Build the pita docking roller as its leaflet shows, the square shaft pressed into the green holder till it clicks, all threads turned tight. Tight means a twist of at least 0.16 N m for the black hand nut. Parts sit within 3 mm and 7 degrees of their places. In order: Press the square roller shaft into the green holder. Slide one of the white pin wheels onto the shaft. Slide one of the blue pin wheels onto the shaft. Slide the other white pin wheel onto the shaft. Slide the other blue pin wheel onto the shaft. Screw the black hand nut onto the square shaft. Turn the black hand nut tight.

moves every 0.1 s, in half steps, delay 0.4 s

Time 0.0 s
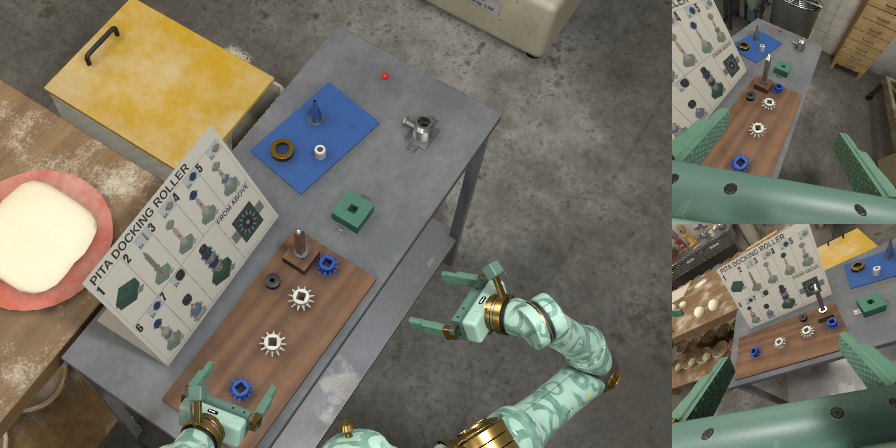C564 R539888399422550537553522582110e620922378 L459897365534550580593495463110e389913293

hold
B502498500
B506491500
R501500503 B512483500
L505500506 B518475500
R503502505 L503500505 B522469500
B525465500
B527463500
B527463501
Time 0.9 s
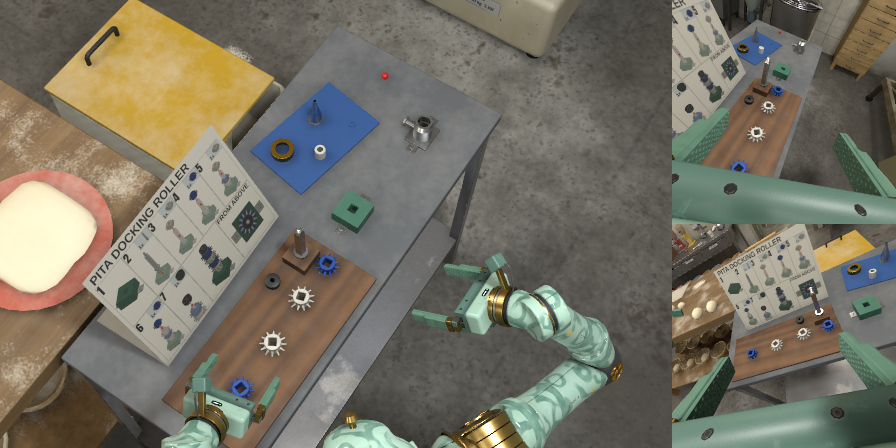C564 R541888405422550537553522582110e621922382 L461897370534550580593495463110e391913297

B526465501
B522469500
B518475500
B512483500
B506492500
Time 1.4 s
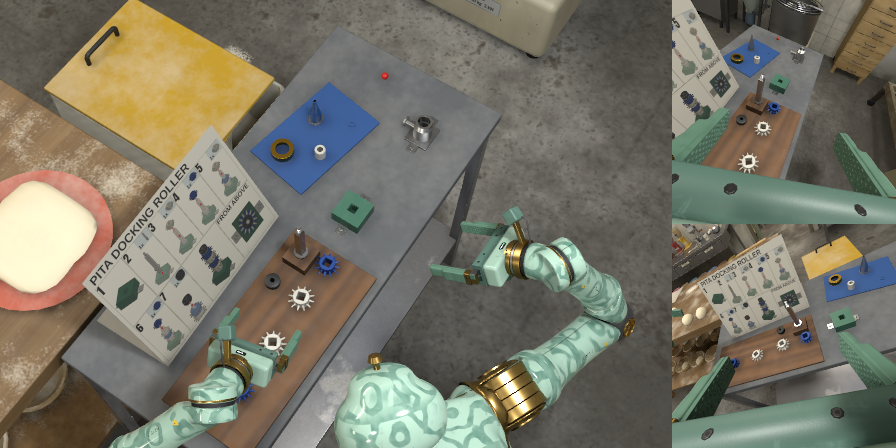C564 R551888429422550537553523582110e631922407 L471897395534550580593495463110e401913322

hold
hold
hold
hold
hold
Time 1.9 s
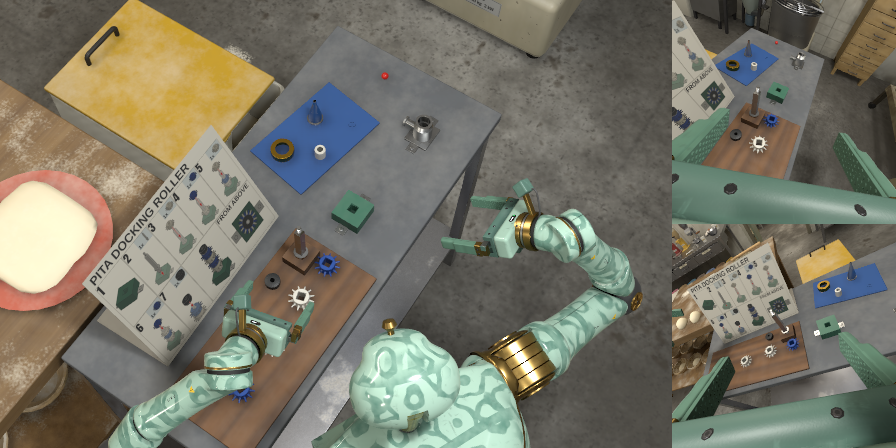C564 R555888438422550537553522582110e635922416 L474897403534550580593495463110e404913331

hold
hold
R498500499500498500500
R493498496502494501500
R484498491503488503500
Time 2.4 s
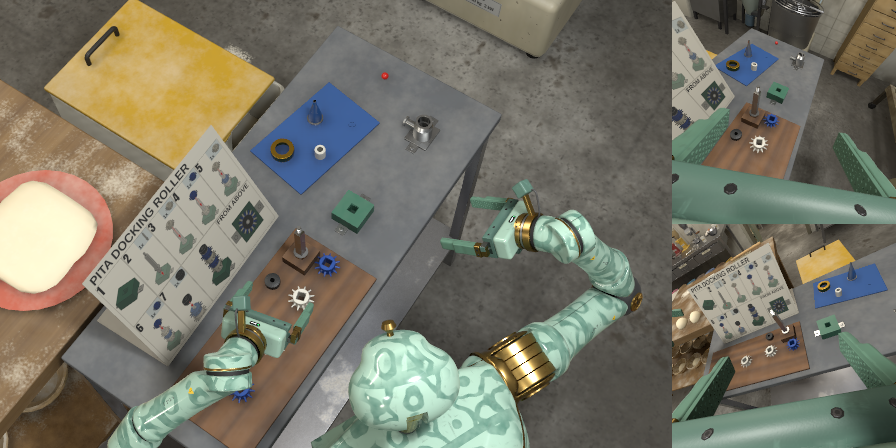C564 R554888438422550537553522582110e635922416 L474897403534550580593495463110e404913331

R473496485507480504500
R464494480510472507500e490508505
R456490472511464512500e490510505
R450486466512458516500e485512508
R446480458512454523500e480514511
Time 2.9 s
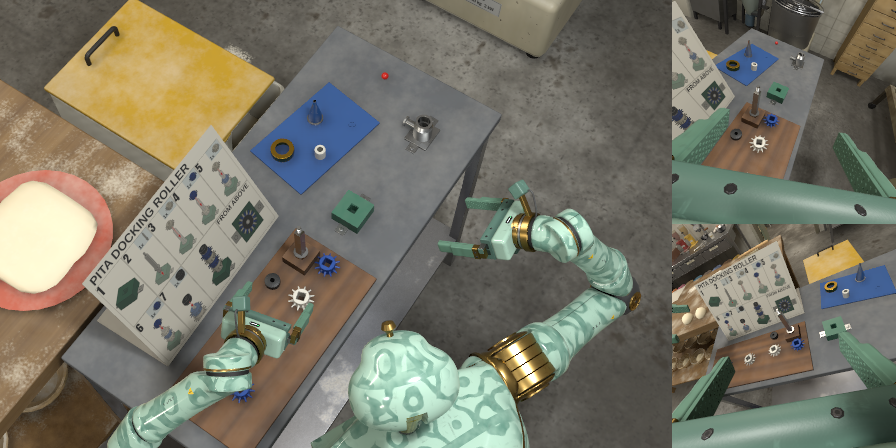C564 R551888436418548531545521587110e634923417 L474897403534550580593495463110e404913331

R443472453512452529500e477518512
R443462447511450537500e475520513
R446450445507452544500e470520516
R451440449503454551500e467520517
R457432457497460558500e466522516
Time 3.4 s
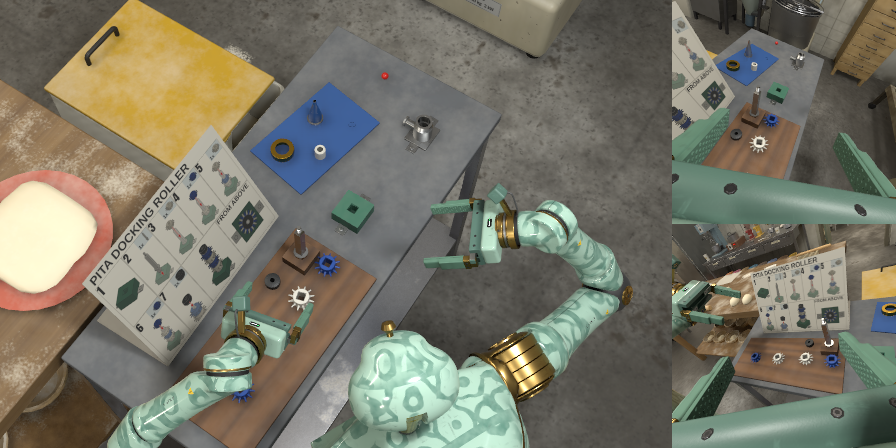C564 R539884428406534505511515598110e631925419 L474897403534550580593495463110e404913331

R461428471489470562500e464522516
R465426491481480561500e459522517
R465430512473490559500e457520516
R458440535467500553500e457516518
R449458557460510540500e456510520
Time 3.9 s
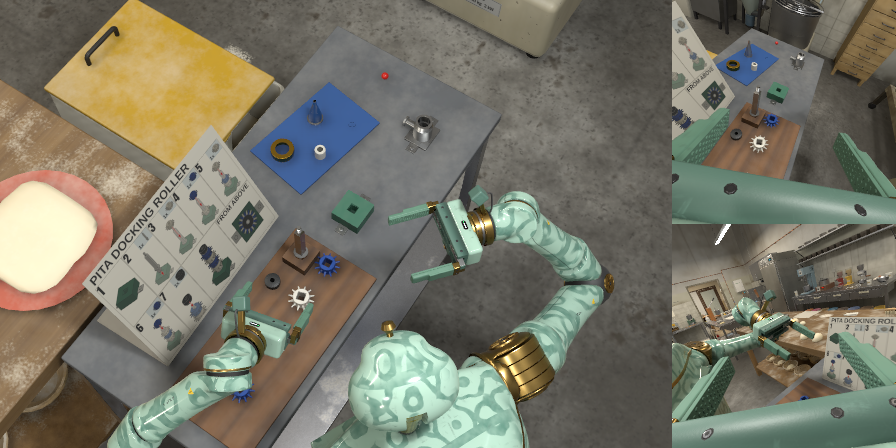C564 R525870415406492467467506594110e624928423 L474897403534550580593495463110e404913331

R435482574454520526500e456506522
R421510584453528508500e457500522
R408540587454532492500e459492525
R403568583459534477500e461484525
R397600575464536460500e464478527
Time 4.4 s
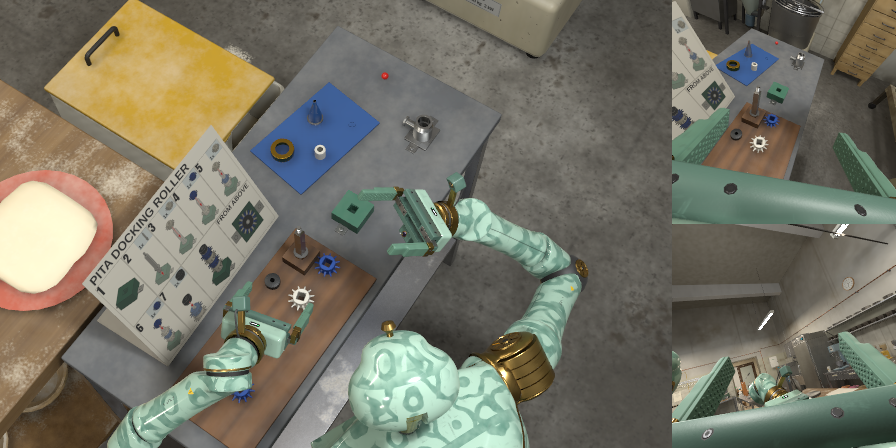C564 R513855423421444475461515591110e613932429 L474897403534550580593495463110e404913331

R403624562473534445500e467470525
R416644547480530435500e469466526
R434654532489524429500e471464525
R453660523497520424500e474464523
R475656513501514423500e477464520
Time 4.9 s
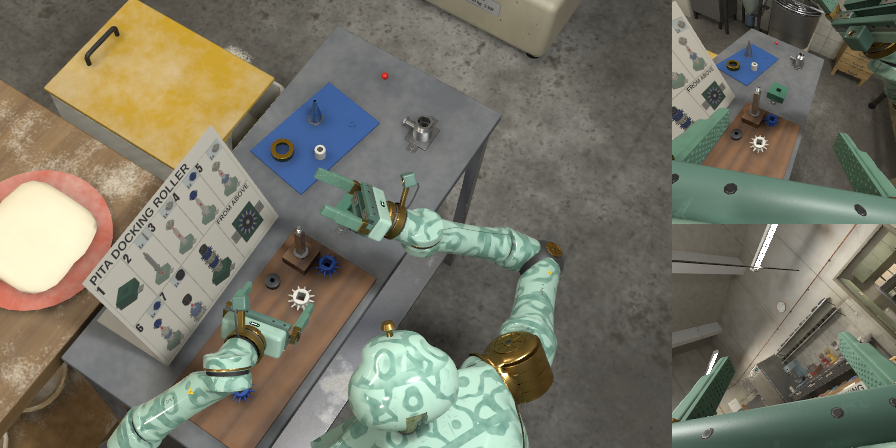C564 R486875446410463523500552585110e600928437 L474897403534550580593495463110e404913331

R494648505505510424500
R510632501506506428500
R523614501508502435500
R530598499507498444500
R530578497507496452500
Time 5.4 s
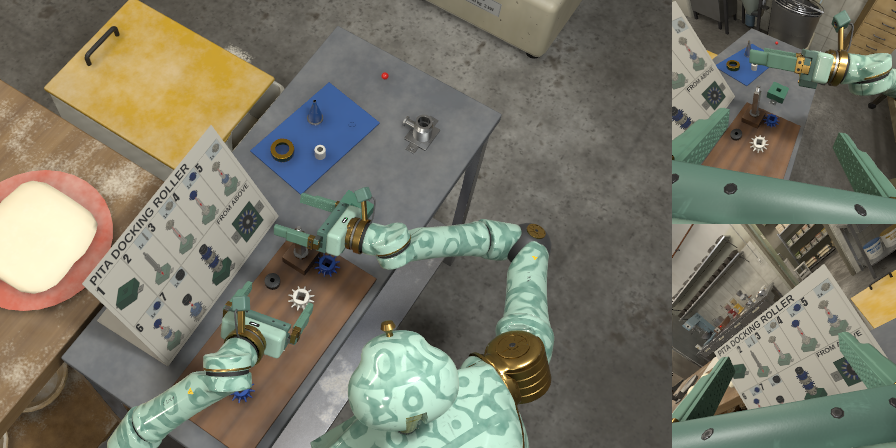C564 R475913451410519538543541580110e594922441 L474897403534550580593495463110e404913331

R528558498506498460500
R525542501503498470500
R517526499502498480500
R509512499501498490500
hold
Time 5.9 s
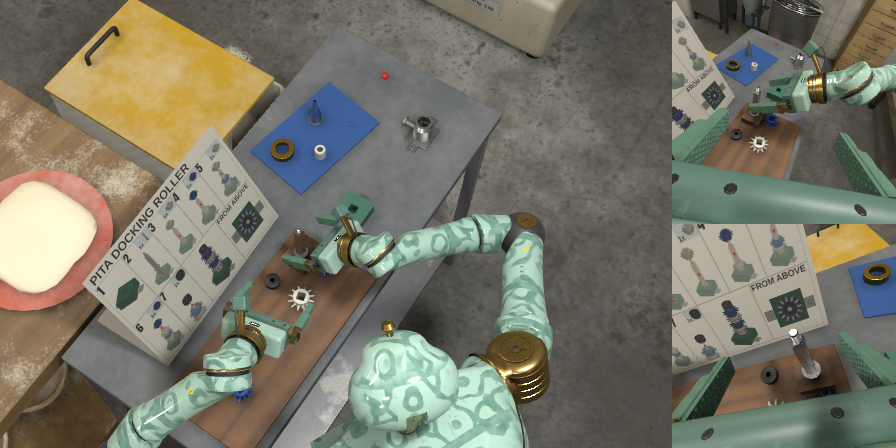C564 R481939451431559542556508582110e590916444 L474897403534550580593495463110e404913331

hold
hold
hold
hold
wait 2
R499512504500500500487
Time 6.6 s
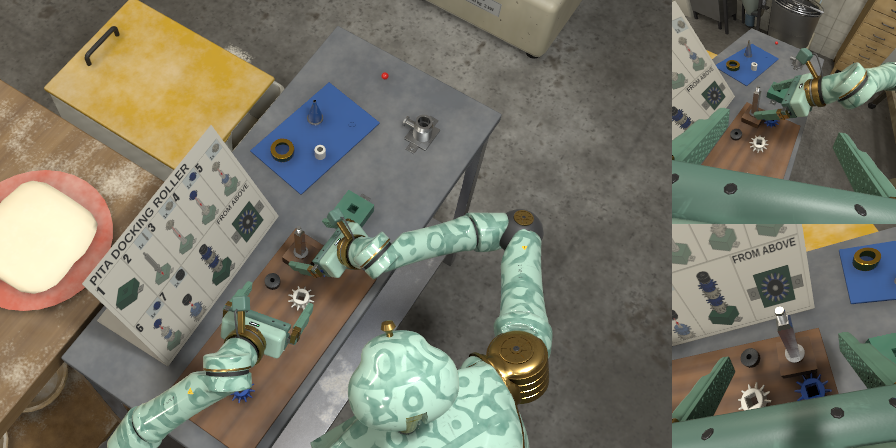C564 R484944451438566542556500583110e589914445 L474897403534550580593495463110e404913331

R493528510500500500461
R486548517500498500500
R483560520500498500479
R483560520
R479548519502498501484
R478534516
R481524513500500500500
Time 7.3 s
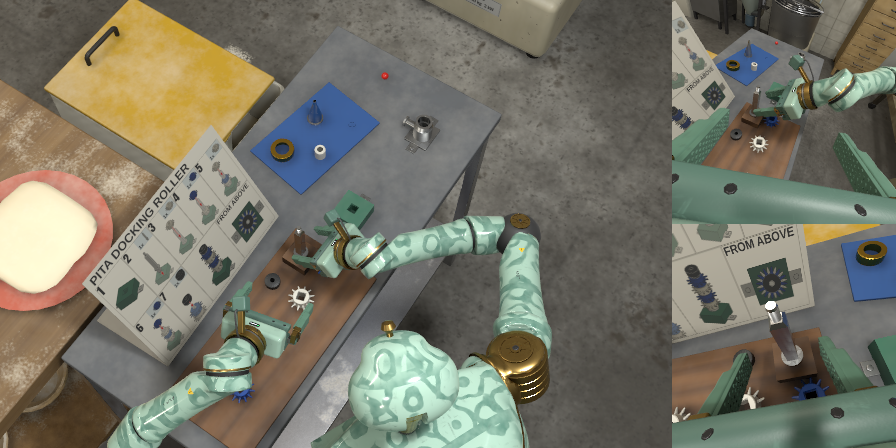C564 R482952454438567541555500583056e588917444 L474897403534550580593495463110e404913331

R489512507
hold
hold
R501498498500500500466
hold
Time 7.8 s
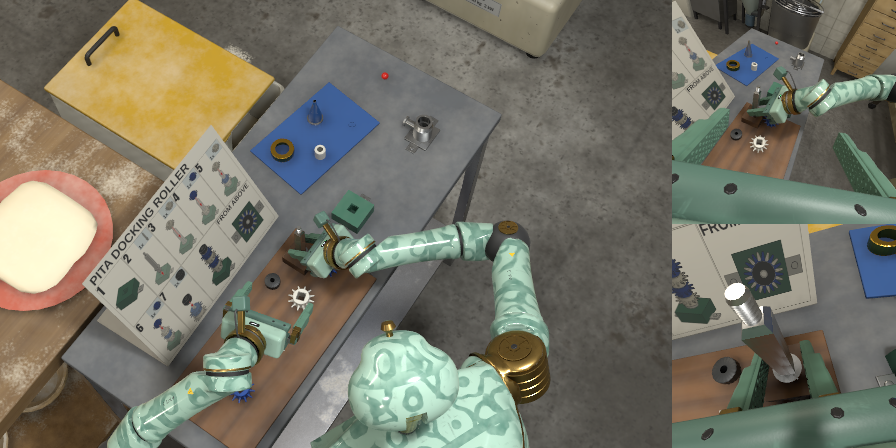C564 R477963459438567541554500584034e583923442 L474897403534550580593495463110e404913331

hold
hold
hold
hold
R500476500
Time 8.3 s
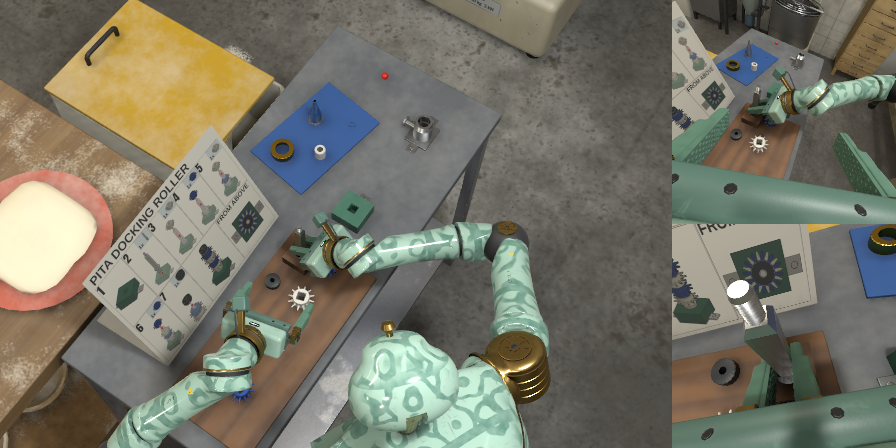C564 R477963459438567541554500584016e583923442 L474897403534550580593495463110e404913331

R500452500
R500434500
R503432499
R501454498
R501482498
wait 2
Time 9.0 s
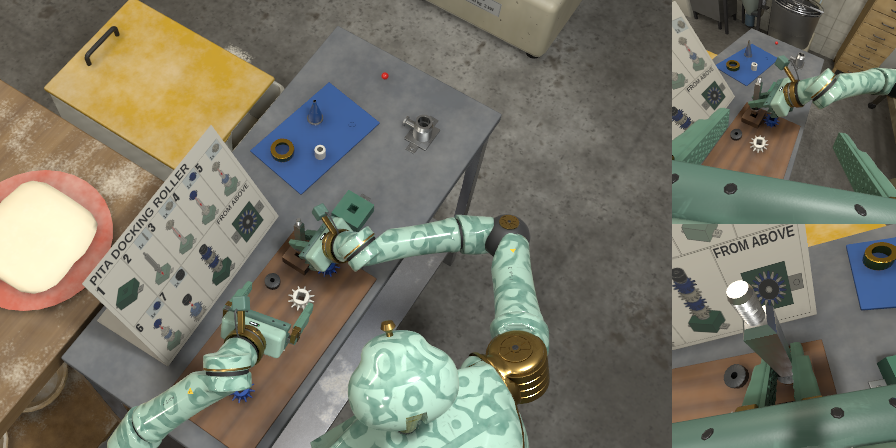C564 R477953459438567541554500584016e583919444 L474897403534550580593495463110e404913331

R513498510 L491494495
R530498524 L480490492
R549498538499502502500 L467484485
R564498551 L456480480
R570498557502502501500 L454478473
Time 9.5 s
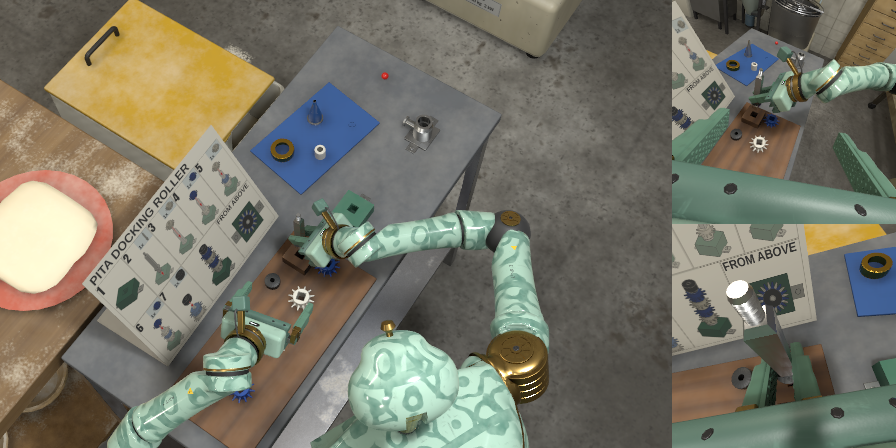C564 R478949460438567541555500584016e584915445 L473897403534550580593495463110e404912330

R569498555 L460478469
R553498544500502500500 L471484472
R539496531500502500500 L484488476
R520496517 L494494486
R507498504
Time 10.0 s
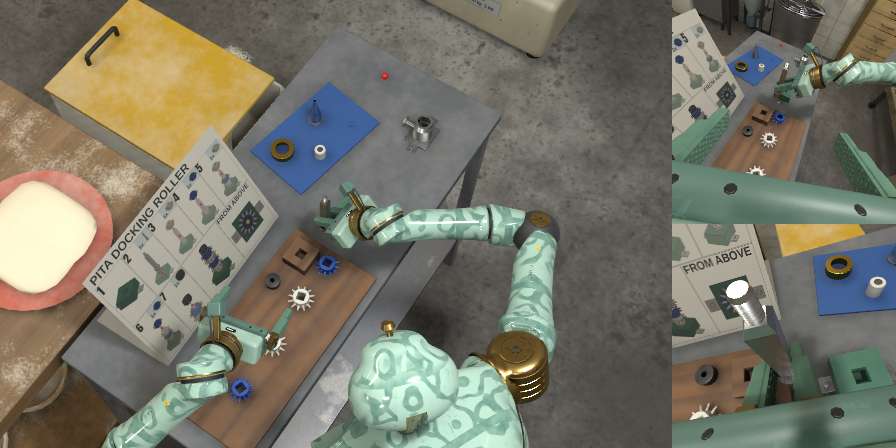C564 R494950473438566542556500583016e600912443 L462892397534550580593495463110e400910317

hold
hold
R512504516
R525510535500498500500
R532518546
R532524544
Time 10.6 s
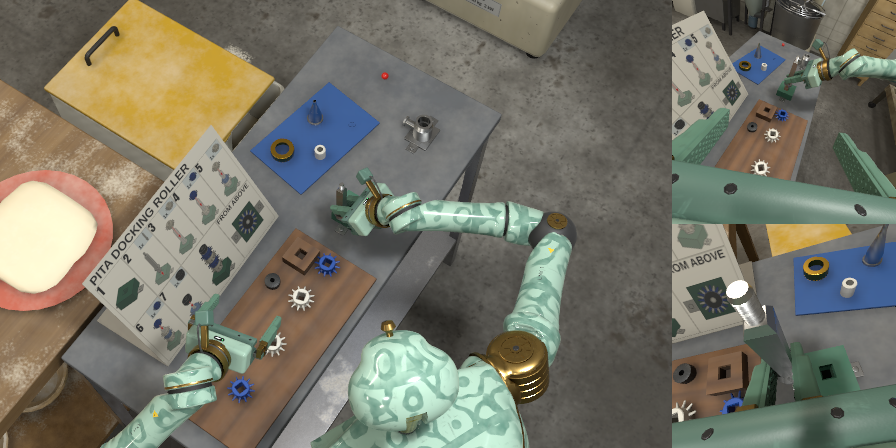C564 R499950477438566542556500583016e604911442 L460891394534550580593495463110e400909313

R523528528502498501500
R509528511
R501522503
R501516498
R501508498
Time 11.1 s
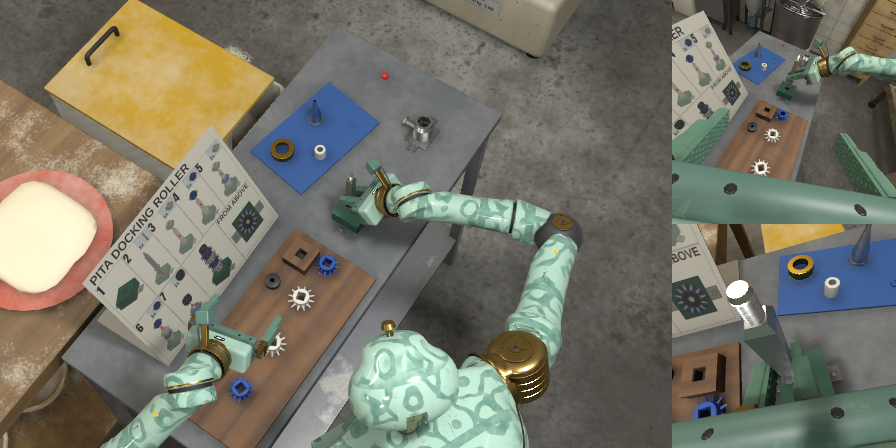C564 R505955486438567541555500583016e608911440 L460891394534550580593495463110e400909313

R501500498
hold
hold
R501508498
R501518498
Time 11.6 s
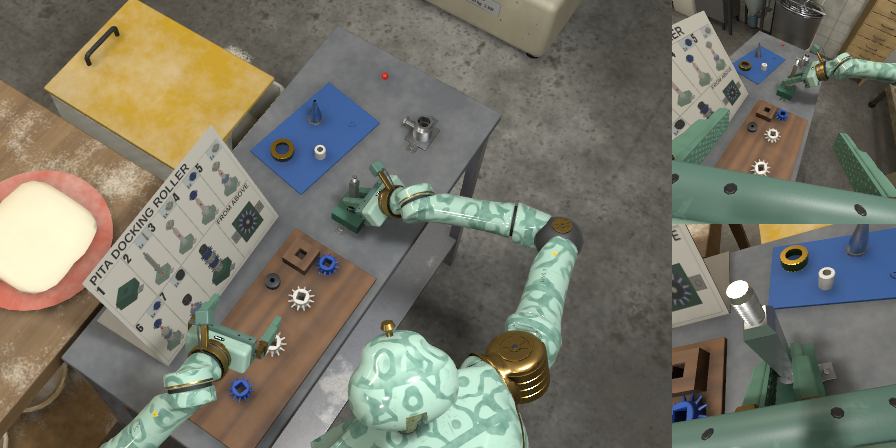C564 R505960487438567541555499584016e607913440 L460891394534550580593495463110e400909313

R500522500
R502520501
R503518499
R503516499
R502522501
R502528501
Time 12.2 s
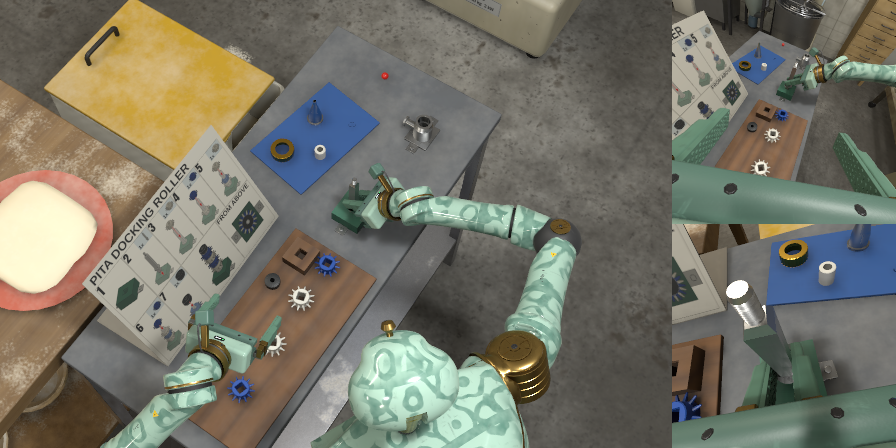C564 R505963487438567541554500584016e607915440 L460891394534550580593495463110e400909313

R502528501
hold
hold
R502518501
R502510501
